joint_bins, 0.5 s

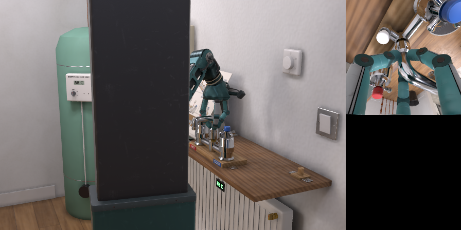R joints 49 20 108 -15 -93 -161, 342 -340 1067, -2 5 -100, -28 96 5, 14, tips 0 -14 152, 14 8 152, -14 8 152. Torso joints 843. Base. Camera -1003 144 1458, 94 -23 -24, -24 -97 0

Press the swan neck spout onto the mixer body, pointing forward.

128 125 122 128 136 130 26 128 127 129 128 128 128 128 128 128 128 128 128 128
